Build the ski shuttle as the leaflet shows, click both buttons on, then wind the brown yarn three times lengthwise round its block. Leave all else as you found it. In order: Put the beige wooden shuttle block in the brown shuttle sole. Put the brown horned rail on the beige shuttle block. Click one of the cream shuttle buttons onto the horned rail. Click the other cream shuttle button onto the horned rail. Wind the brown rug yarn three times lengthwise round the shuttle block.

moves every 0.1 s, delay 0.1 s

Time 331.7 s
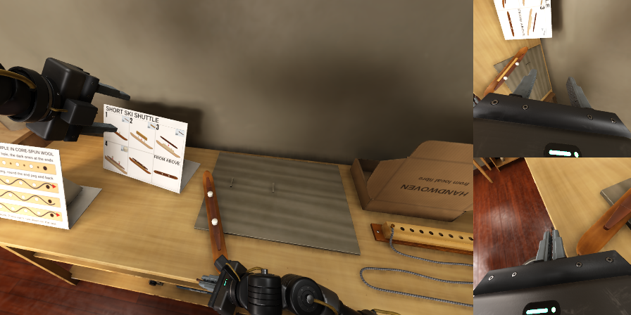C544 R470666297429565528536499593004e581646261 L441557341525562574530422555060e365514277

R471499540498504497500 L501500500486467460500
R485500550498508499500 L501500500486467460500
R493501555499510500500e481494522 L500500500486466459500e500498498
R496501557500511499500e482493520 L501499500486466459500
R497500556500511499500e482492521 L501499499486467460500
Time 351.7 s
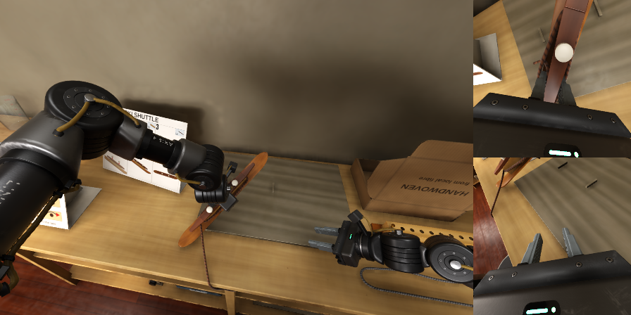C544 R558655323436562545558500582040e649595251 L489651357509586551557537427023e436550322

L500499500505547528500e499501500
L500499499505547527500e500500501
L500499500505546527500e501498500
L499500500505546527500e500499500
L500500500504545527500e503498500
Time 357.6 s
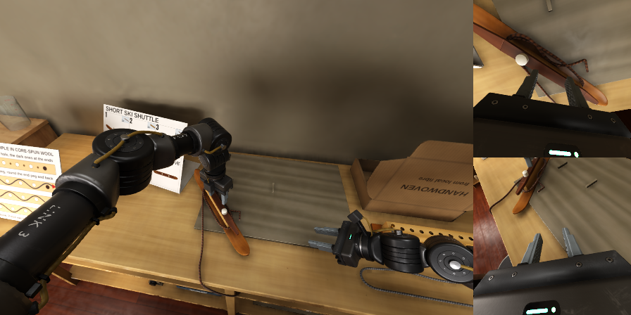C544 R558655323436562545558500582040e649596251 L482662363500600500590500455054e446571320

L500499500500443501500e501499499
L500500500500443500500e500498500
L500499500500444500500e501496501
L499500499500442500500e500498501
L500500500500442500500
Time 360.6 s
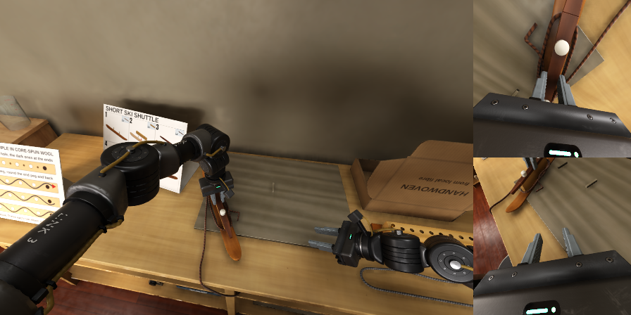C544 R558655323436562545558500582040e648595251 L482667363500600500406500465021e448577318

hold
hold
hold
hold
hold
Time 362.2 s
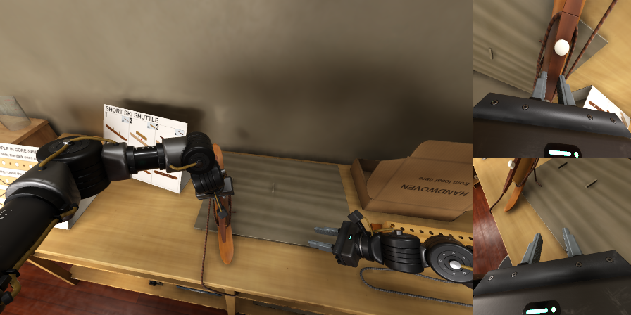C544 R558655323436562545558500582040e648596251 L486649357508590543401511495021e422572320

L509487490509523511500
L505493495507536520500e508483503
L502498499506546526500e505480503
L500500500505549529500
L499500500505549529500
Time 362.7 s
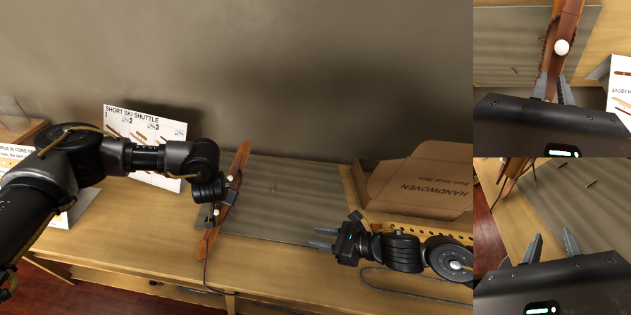C544 R558655323436562545558500582040e648596251 L489645354509586551417479552021e425564321

L499499500505550530500
L500499500506550530500
L500499499506550530500
L500499499505550529500
L500499500505550529500
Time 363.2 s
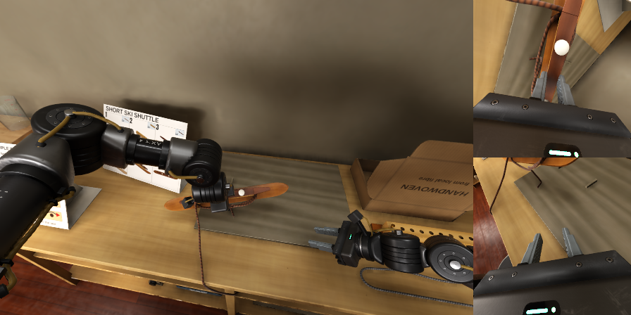C544 R558655323436562545558500582040e648596251 L489645354509586551506449586021e428556322

L500499500506550529500e511480501
L500499500506550529500
L500499500506550530500
L500499499505550530500e516480499
L499499499505550530500
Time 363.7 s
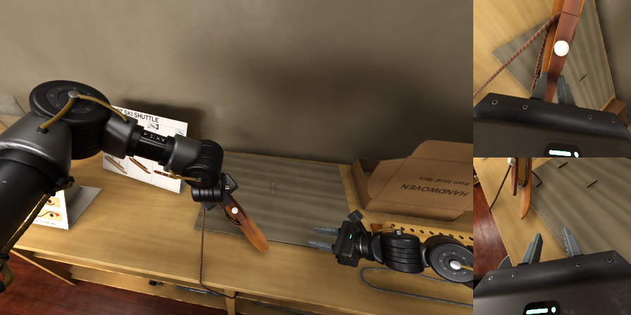C544 R558655323436562545558500582040e649595251 L489645354509586551589470535021e435546322

L499498500506550529500e507489499
L500499500506550529500e501499500
L500500500505550530500e502500500
L500500500505550530500e501500500
L500499500506550529500e502498500
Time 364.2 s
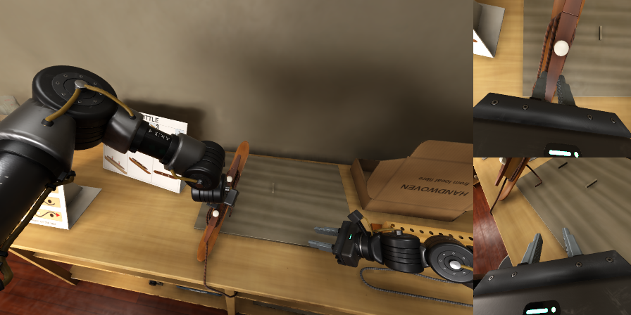C544 R558655323436562545558500582040e649596251 L489645354509586551584521449021e437543321

L500499499506551530500e499500500
L500499499505551530500e497501500
L499499500505550529500e498499500
L499499500505549529500e499500500
L500499500506550530500e501500500
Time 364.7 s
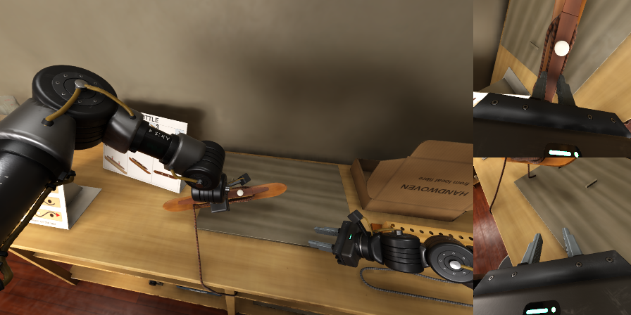C544 R558655323436562545558500582040e649596251 L489645354509586551495551414021e437543321

L500499500506550529500e501499500
L500504502500541523500
L498513505491525515500
L497520509485512509500
L494523511483508506500
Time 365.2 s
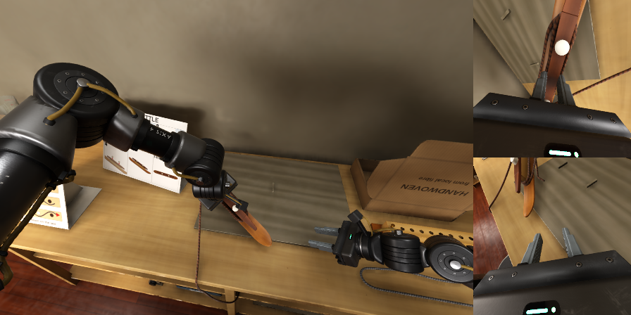C544 R558655323436562545558500582040e649595251 L488649355508591541426533442021e438544322

L492524511483507505500
L490524512483507505500
L490525511482508505500
L490525512482508505500
L493521509487506503500
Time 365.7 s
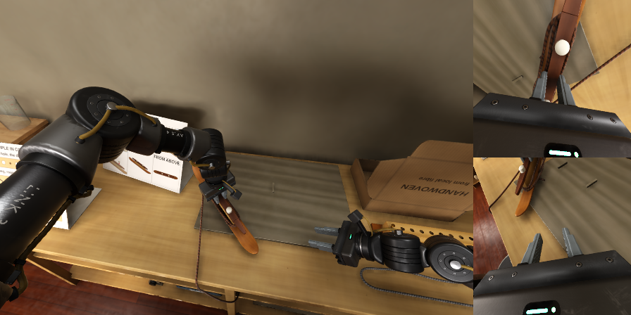C544 R558655323436562545558500582040e649595251 L484662361502600509416507446021e447557321

L496514505494503501500
L497507502
hold
hold
hold
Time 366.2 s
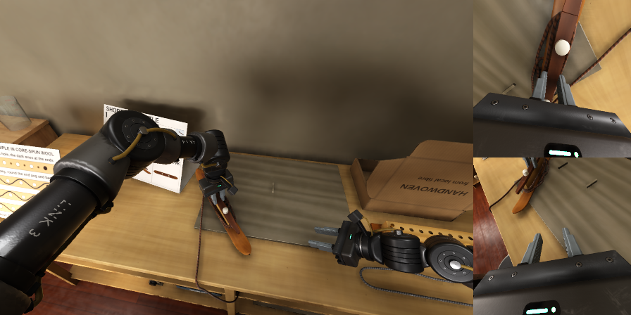C544 R558655323436562546558500582040e649596252 L483666364502600500413501450021e451561321

hold
hold
hold
hold
hold
hold
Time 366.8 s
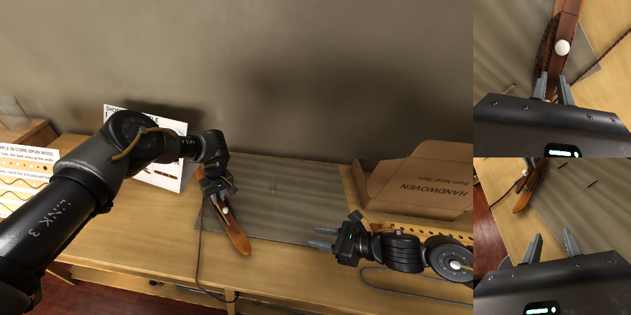C544 R558655323436562545558500582040e648596251 L483666364502600500413501450021e450561321

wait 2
L499505500500500502514
L499502500
L498493500
L499484501501496500528
L499484501501477500500
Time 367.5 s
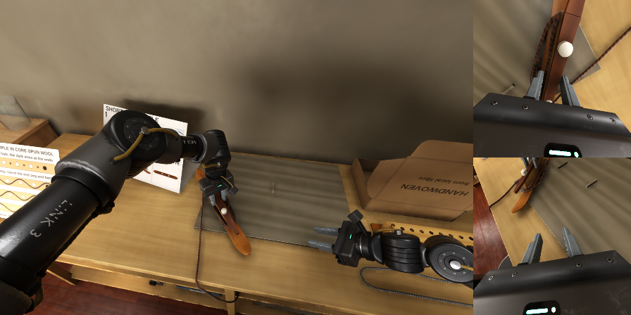C544 R558655323436562545558500582040e648595251 L482664363500600500414500450042e450558320

L500493499500456500500
L500499499500445500500
L500500501500443500500
L500500500500443500500
L499500500500444500500
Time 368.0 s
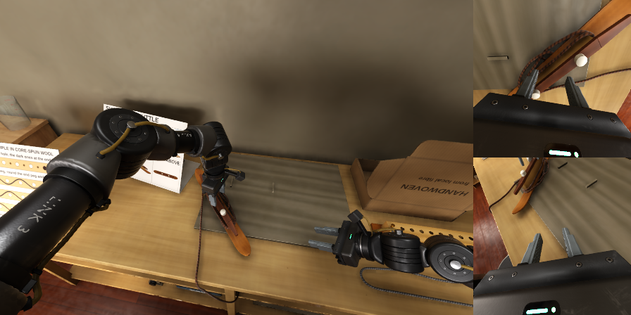C544 R558655323436562545558500582040e649595251 L483662363500600500478500403054e447563321

L499500500500444500500
L500500500500443500500
L500500500500443500500
L500501500500443500500
L500500500500443500500
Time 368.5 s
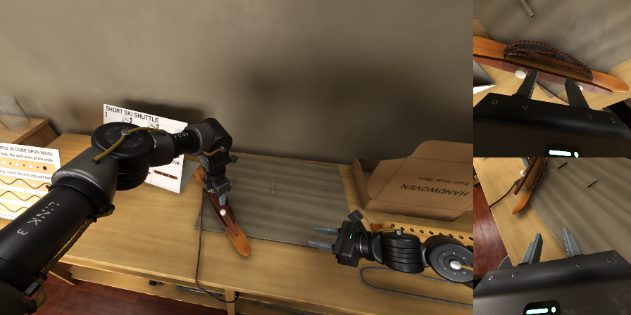C544 R558655323436562545558500582040e649595251 L482662363500600500571500429054e446569320

L500500499500443500500e501503500
L500500499500442500500
L500500500500443500500e501499500
L500500500500443500500e501498500
L500499500500443500500e501497501
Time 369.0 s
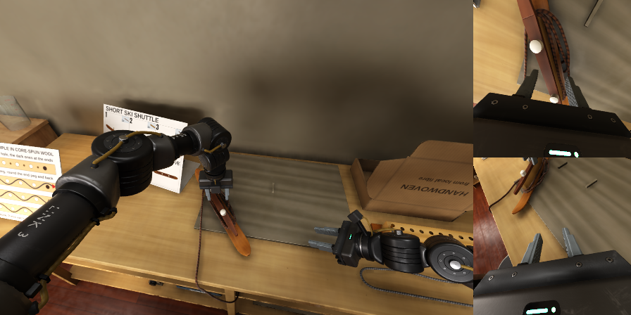C544 R558655323436562545558500582040e649596251 L482662363500600500597500523054e446570320

L500500499500443500500e500498500
L500500500500444500500
L500500500500444500500e501502499
L500500499500443500500e500499500
L499500500500443500500e499497500
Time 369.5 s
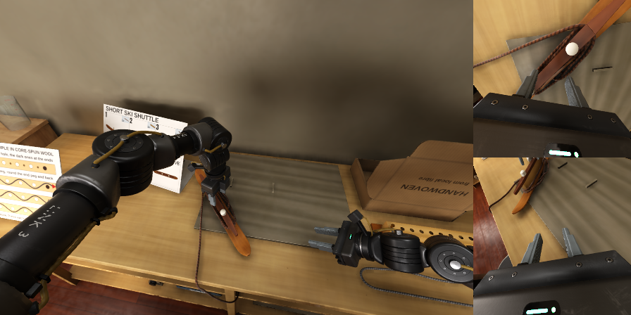C544 R558655323436562545558500582040e649596251 L482662363500600500532500595054e446570320

L499500500500443500500
L500500500500442500500e501502499
L500500499500443500500e500499500
L500499500500443500500e500498500
L500500500500443499500e499501501
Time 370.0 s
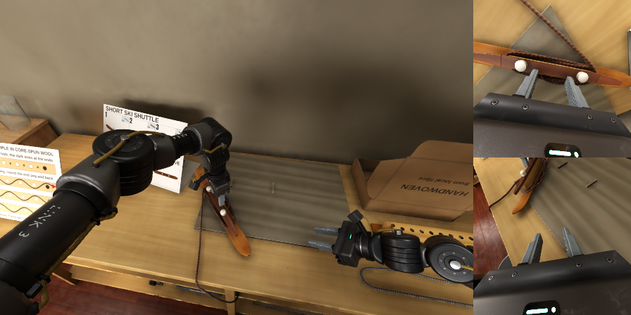C544 R558655323436562545558500582040e649596251 L482662363500600500436500577054e446571320

L500500500500443499500e499500501
L499500500500443500500e500499500
L499500500500443500500
L500501500500446500500
L500511499500465500500
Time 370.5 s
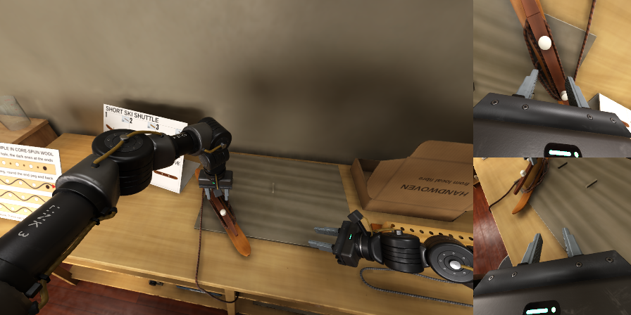C544 R558655323436562545558500582040e648596251 L482662363500600500401500486054e446573320

L500519500500486500500
L500516500
L500506500
hold
L500499500500501500460
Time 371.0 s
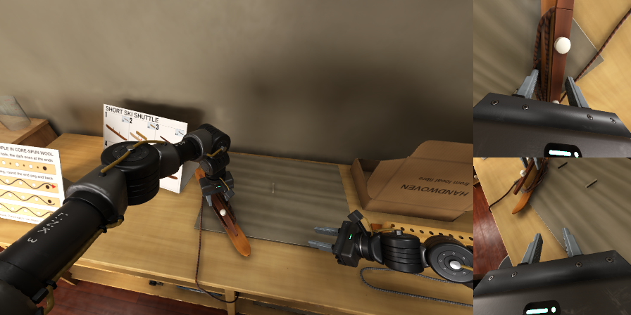C544 R558655323436562545558500582040e648596251 L482667363500600500406500465054e448577318

L500499500500500500460
L500500500500500500460
hold
L500500500500500500460
hold
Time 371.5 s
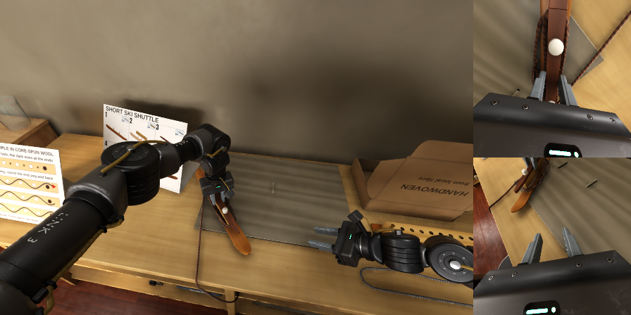C544 R558655323436562545558500582040e648596251 L482667363500600500406500465022e448577318

hold
hold
hold
hold
hold
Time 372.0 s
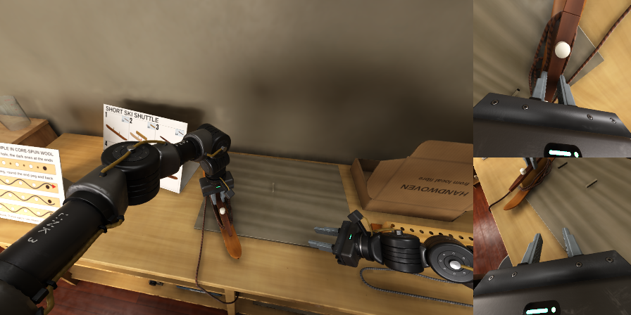C544 R558655323436562545558500582040e648596251 L482667363500600500406500465021e449577318

L498491497506503499500
L498480496512505498500
L497474496516506497500
L496476495518507497500
L496478493518509498500
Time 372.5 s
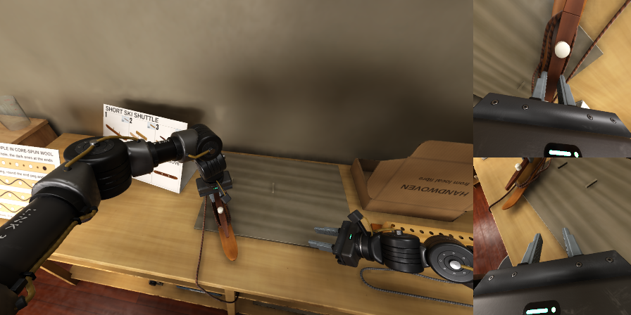C544 R559655323436562545558500582040e649596251 L481659362503598521404509474021e428574320

L496478492516511500500
L494478491515513502500
L492479490514514503500
L490480491513515504500
L489482492511515506500
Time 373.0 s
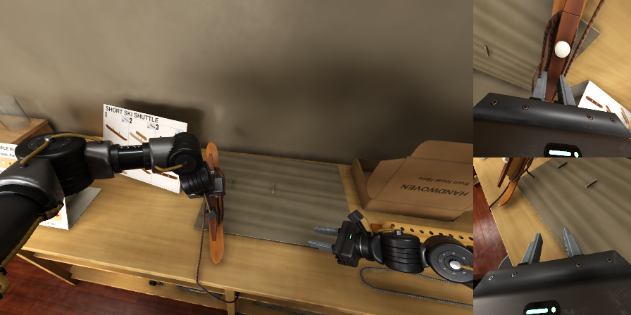C544 R558655323436562545558500582040e649596251 L478648358509589545400510500021e413570319

L492488494509522511500
L496495497506533518500
L500499500505540524500
L500500500505542526500
L500499500505542525500e505484503
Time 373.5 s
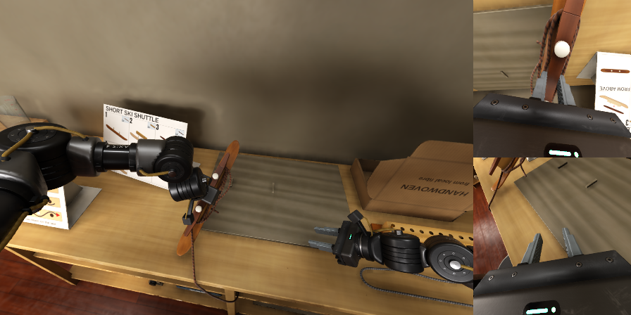C544 R558655323436562545558500582040e648596251 L475645356509586551419477554021e411564319

L500499499504543525500
L500498500504543525500
L500499500505543526500e508483503
L500499500505544526500
L500499499505544526500
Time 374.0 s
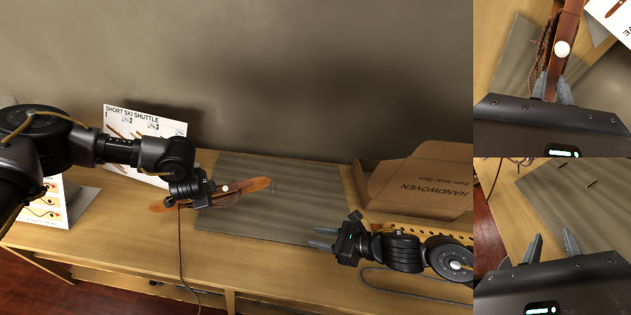C544 R558655323436562545558500582040e649595251 L476645356509586551495450586021e415556320

L500499499505543525500e508483502
L500499500505543525500
L499484497504536522500
L498463492503527516500
L499459492503528516500
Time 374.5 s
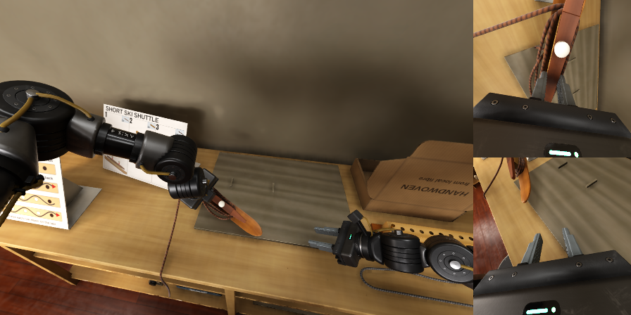C544 R558655323436562545558500582040e649596250 L475639355509586551567457561021e418544320

L499477495504538522500e506469496
L499495498505546528500
L500499501506549529500
L503508504500539523500
L505521508492522513500
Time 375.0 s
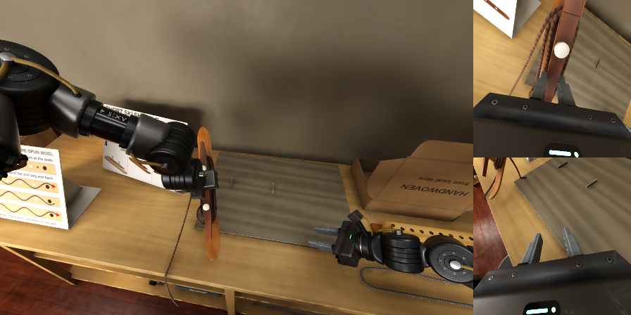C544 R558655323436562545558500582040e648595251 L475634354509587549600494494021e422534319

L511530510487510507500
L516532511485507505500
L521531511486506505500
L523530510486506504500e534532504
L523531509486506504500e538537502
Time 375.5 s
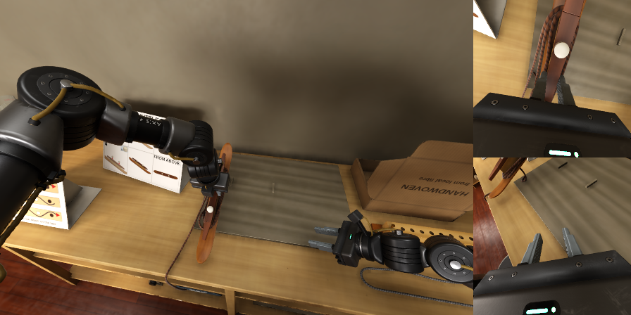C544 R558655323436562545558500582040e649595251 L484650360504597524598501479021e435547322

L520530509487506504500
L517529510488505503500e547538495
L515529510488505503500e554541488
L512523507491504502500e550535486
L509513505e531523490
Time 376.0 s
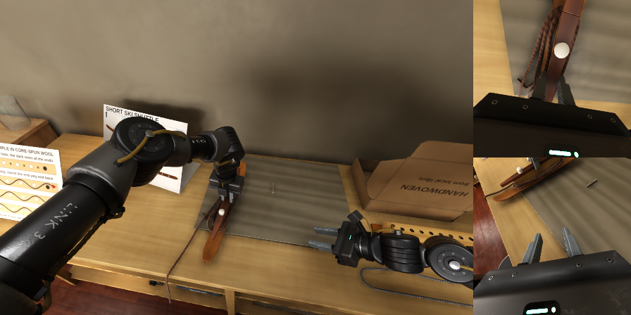C544 R558656323436562545558500582040e648596251 L493666363500600500595500469021e460567317

L503505502500500500500e511510496
Le502504499
hold
hold
L500500500
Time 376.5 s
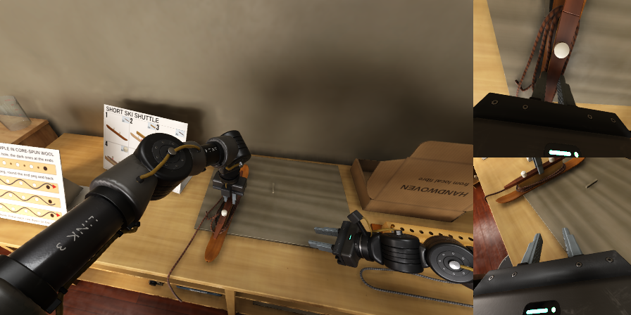C544 R558656323436562545558500582040e649596251 L494668364500600500595500469021e463571316

hold
hold
hold
L500500501
hold
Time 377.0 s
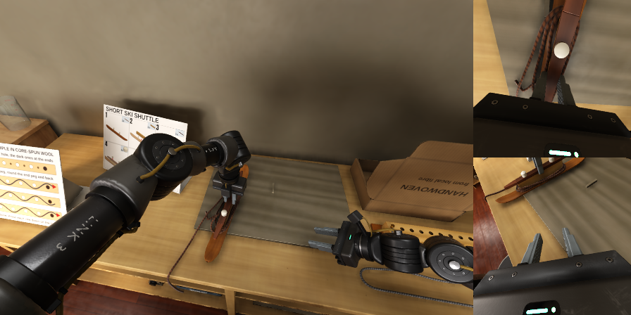C544 R558656323436562545558500582040e649596251 L494668364500600500595500469021e463571316

hold
hold
hold
hold
hold
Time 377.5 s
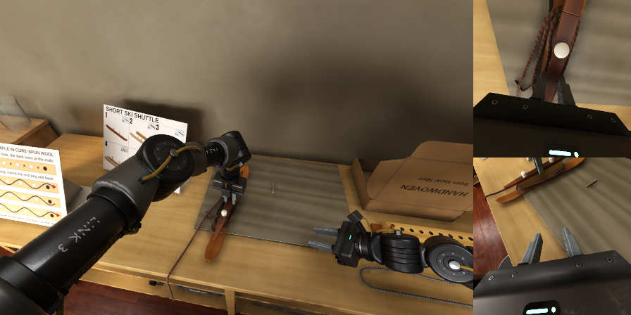C544 R558656323436562545558500582040e648596251 L494668364500600500595500469021e464571316

hold
hold
hold
hold
hold
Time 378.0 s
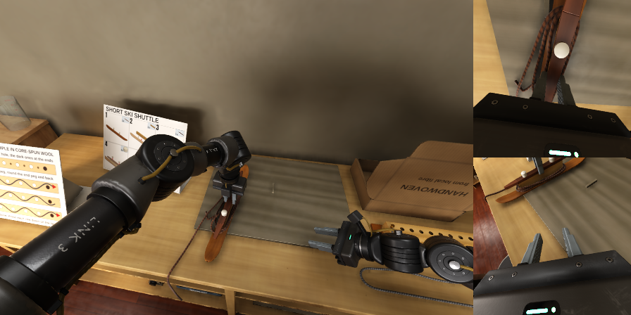C544 R558656323436562545558500582040e648596251 L494668364500600500595500469021e464571316

hold
hold
hold
hold
hold
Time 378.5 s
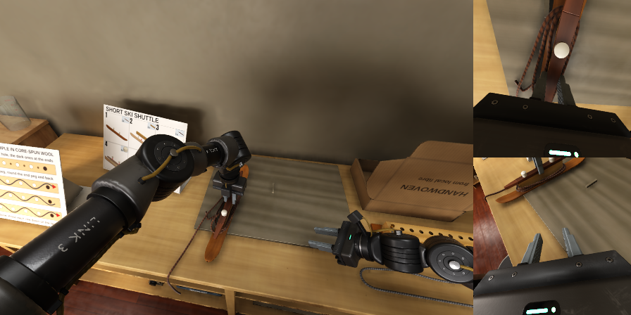C544 R558656323436562545558500582040e648596251 L494668364500600500595500469021e464571316

hold
hold
hold
hold
hold
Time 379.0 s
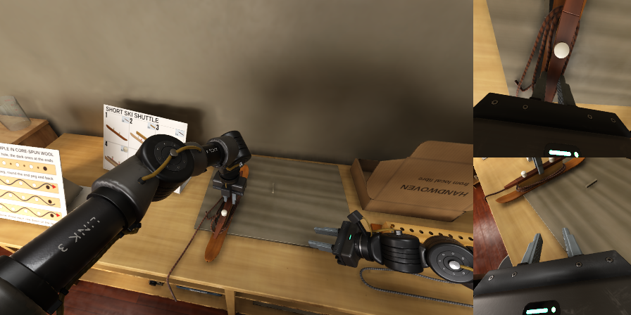C544 R558656323436562545558500582040e648596251 L494668364500600500595500469021e464571316

hold
hold
hold
hold
hold
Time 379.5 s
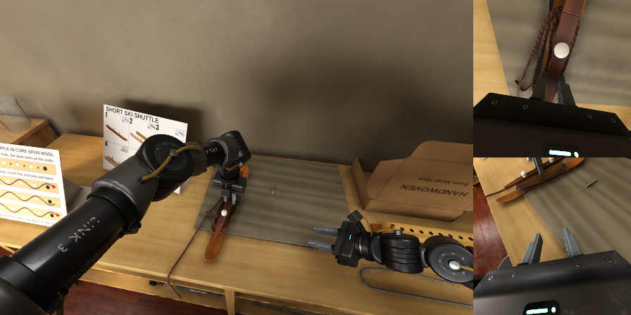C544 R558656323436562545558500582040e648596251 L494668364500600500595500469021e464571316

hold
hold
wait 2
L500500500500501500519
hold
hold
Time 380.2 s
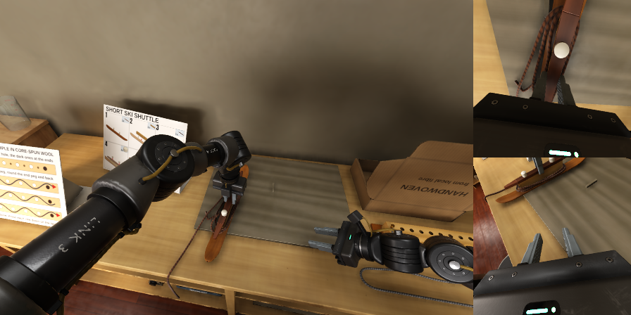C544 R558656323436562545558500582040e648596251 L494668364500600500595500468029e464571316

L500500500
hold
hold
L498492499500500500486
L494473497501500500500
L490465497502504498500
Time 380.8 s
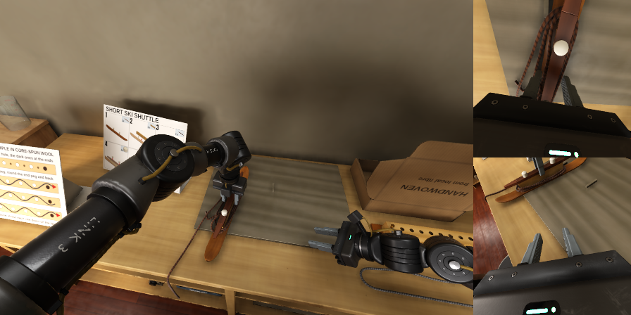C544 R558656323436562545558500582040e648596251 L493666364500600500595500468035e460567318

L489476496505509494500e448474512
L489491495507513491500e444488510
L488499495508515490500
L487501495508516490500
L485503493508515490500
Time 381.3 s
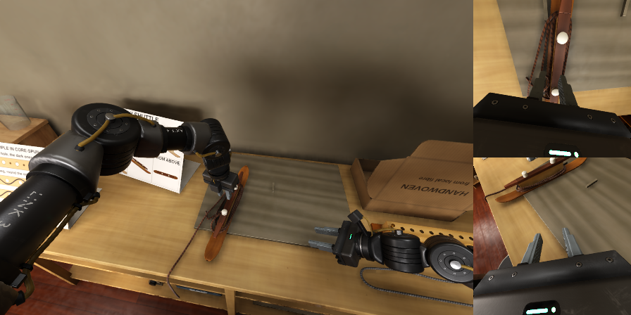C544 R558655323436562545558500582040e649595251 L488657362513599510587494450026e434558322

R491499502500500500504 L485503492509515490500
R473497508 L484504492509515490500
R457495514 L484505493508515490500
R451495517499501499500 L483505493508515490500
R451495517 L484504493508515490500
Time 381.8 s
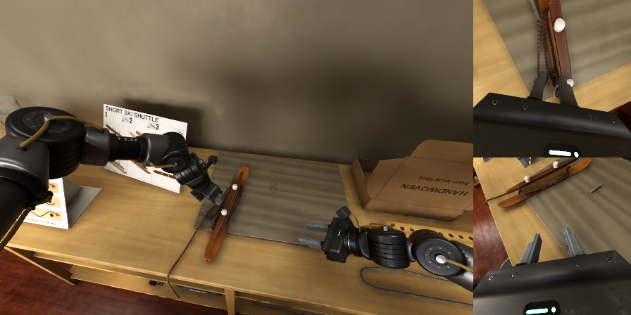C544 R546654327436562545558500582044e640608259 L480659359533592519569490428026e410561319

R452494516 L484504492508515490500
R453494515499500499500 L485503491508515490500
R452495515 L484503491509515490500
R452495515 L484504491509515490500
R452495515500500499500 L484504491508515490500
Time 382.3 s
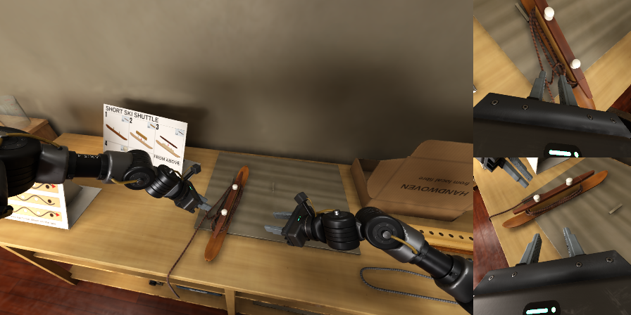C544 R522651335437563545558500581044e619622277 L472661354554582520545492411026e391566311

R452494516 L484503491508515490500
R453495516499501499500 L484503491509515490500e476517482
R461496512 L487502493507512492500e481516484
R479497506 L493501496504507496500e491509492
R495499501 L499500499e498502498
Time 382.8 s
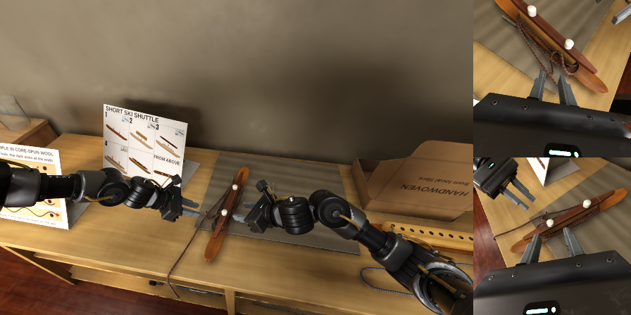C544 R499649342438564545559500581044e599627291 L465663350570570515522500402026e382573304

hold
hold
R500500500
hold
L499500500
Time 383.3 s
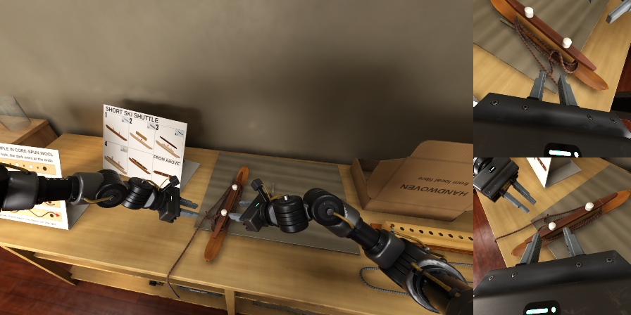C544 R499649343438564545559500581044e599627291 L464663350570570515521500402026e381573304

R499500500 L499500500
hold
hold
L513507502500508500496
R498502501500500500493 L526514503500516500500
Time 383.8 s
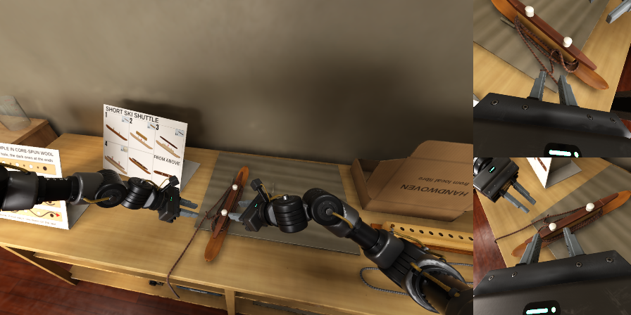C544 R499649343438564545559500581044e599627291 L464663350570570515520500402026e383574305

R490512508 L534518504500520500500
R482523515 L532519505499519500500
R477527516 L521517503500513500500
R479524514 L509515501
R484519510 L502514499500501500500
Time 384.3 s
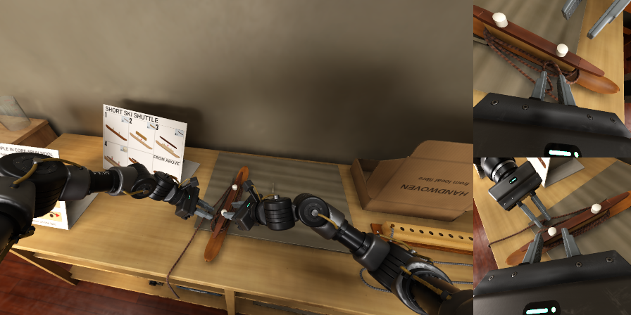C544 R491658348438565545559500581037e589631289 L478672351572569494492500400022e402581312

R490514506 L501513499
R496508503 L500509500
hold
hold
R500500500500500500463 L500500499500500500490
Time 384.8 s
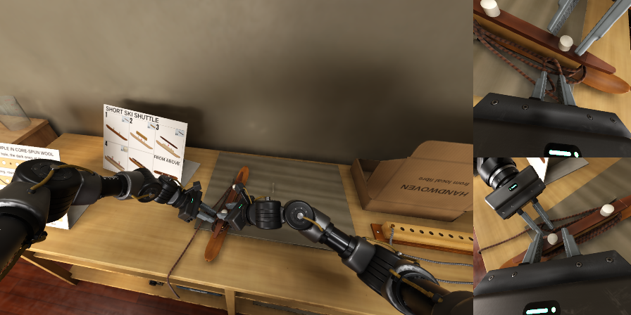C544 R487663350438564545559500581037e587633289 L478676352572569493491500400022e404583313

L500500499500500500490
L500500500500500500490
L500500500500500500493
L500500500500500500494
hold
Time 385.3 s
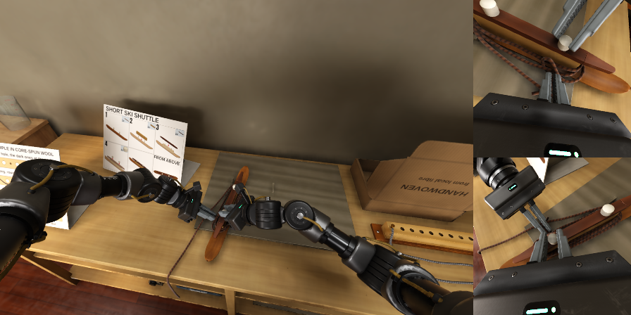C544 R488663351438564545559500581019e587632289 L478676352572569493491500400005e404583313

hold
hold
L501500500500500500490
hold
hold
hold
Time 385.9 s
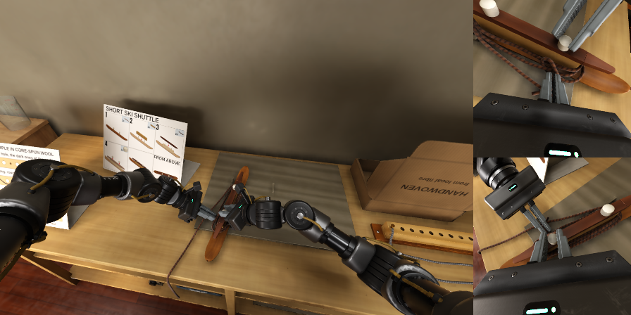C544 R488663351438564545559500581018e587632289 L479676352572569494491500400005e404583313

hold
hold
R501499500 L501500500
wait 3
R500500499 L504493508500498500500
Re499503497 L508487517500495500500
L512486526500491500500
